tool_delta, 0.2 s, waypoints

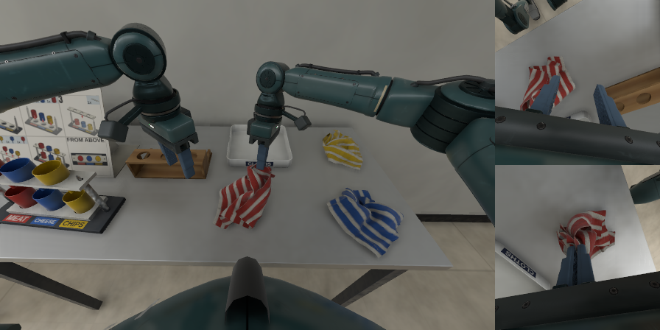R 37 336 365, -9 97 -24, -36 -25 -90, 3. L -143 269 289, 0 100 0, -77 0 64, 52. Base. Head 0 43. Camera 478, 0 68 73, 100 0 0

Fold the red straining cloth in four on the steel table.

R501504481507500501502 L500500500500500500500 B500500500 E501500
